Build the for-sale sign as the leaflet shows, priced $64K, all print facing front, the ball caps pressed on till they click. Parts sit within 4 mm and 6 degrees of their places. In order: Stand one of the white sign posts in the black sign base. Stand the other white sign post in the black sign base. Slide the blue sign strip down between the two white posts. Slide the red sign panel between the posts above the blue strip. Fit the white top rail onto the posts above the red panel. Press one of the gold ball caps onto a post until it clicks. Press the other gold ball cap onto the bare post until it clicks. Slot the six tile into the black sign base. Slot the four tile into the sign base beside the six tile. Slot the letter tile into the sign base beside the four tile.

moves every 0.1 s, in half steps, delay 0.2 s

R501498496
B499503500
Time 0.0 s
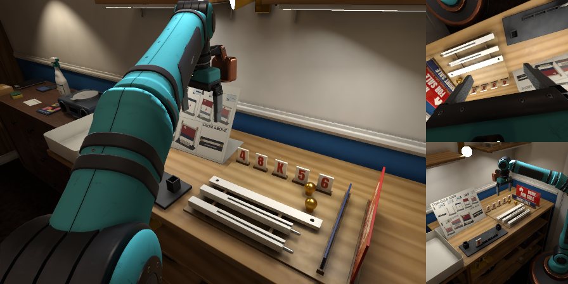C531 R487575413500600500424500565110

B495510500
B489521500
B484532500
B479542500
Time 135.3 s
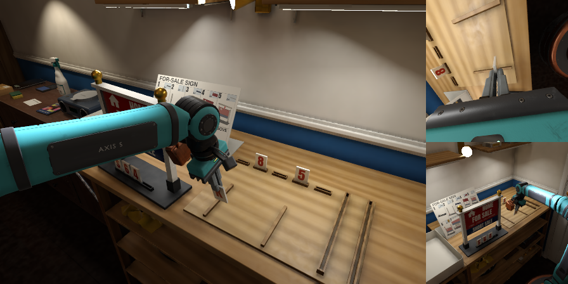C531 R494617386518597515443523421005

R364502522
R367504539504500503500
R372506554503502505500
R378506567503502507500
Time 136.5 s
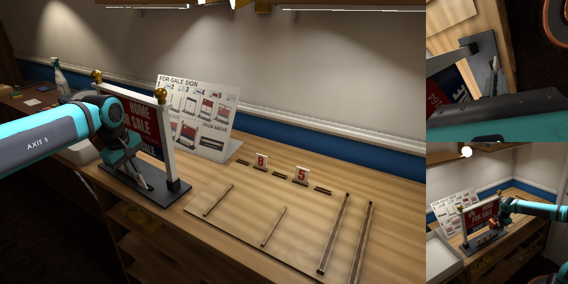C531 R434621410514598516440521423005

R514516525495500507500
R508508512
hold
hold
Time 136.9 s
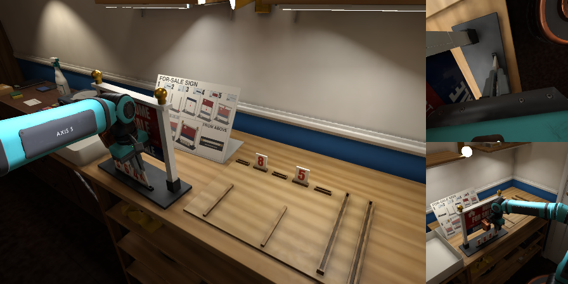C531 R435627419508599509438512422005

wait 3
R502498498
R503498496
hold
hold
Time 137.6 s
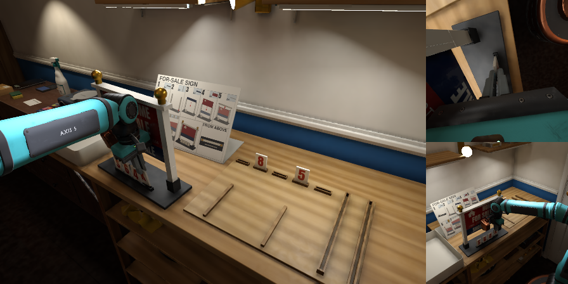C531 R436627420507599509438512422005

hold
R500502500498500502500
R500506500
R502512500496500501500
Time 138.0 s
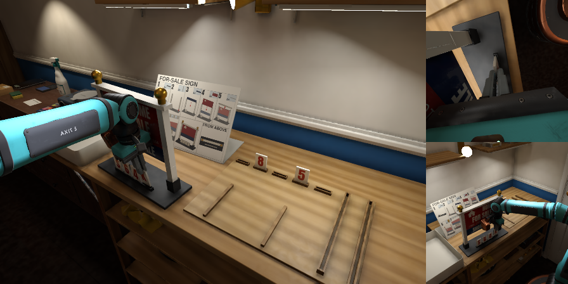C531 R436627420507599509438512422005

R502514500496500501500
R502514500495500503500
R502514500
R500512500
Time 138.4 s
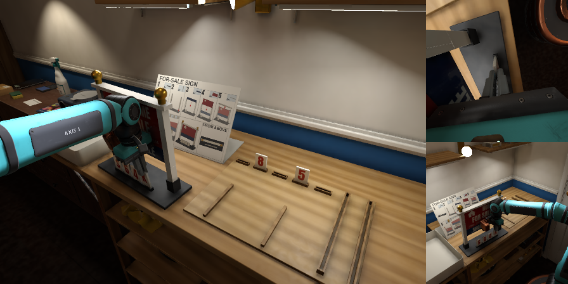C531 R436629420506600507438509422005

R500510498
hold
R500502498
hold
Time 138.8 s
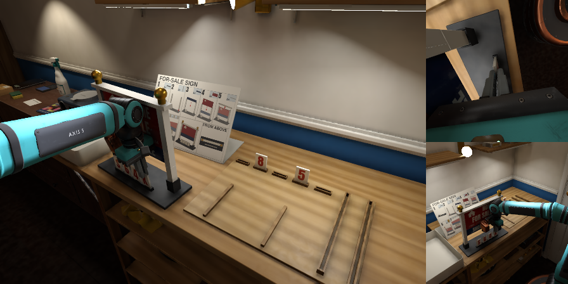C531 R436632421505600506438508422005

hold
hold
hold
hold
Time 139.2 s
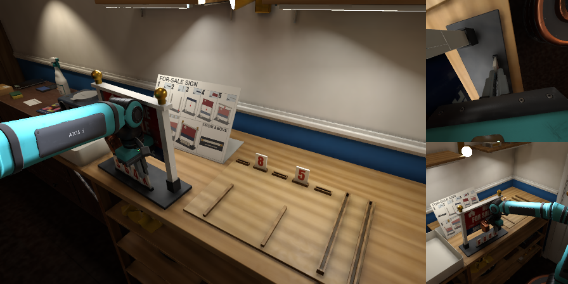C531 R436632421505600506438508422005

hold
hold
R500500498500500500535
hold
R498500498
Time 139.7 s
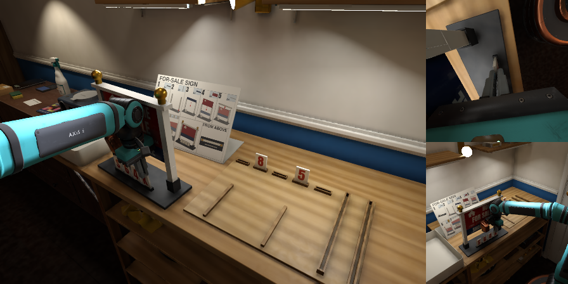C531 R436632421505600506438507422005

R498498498
hold
R498486498
R497466495503500496500
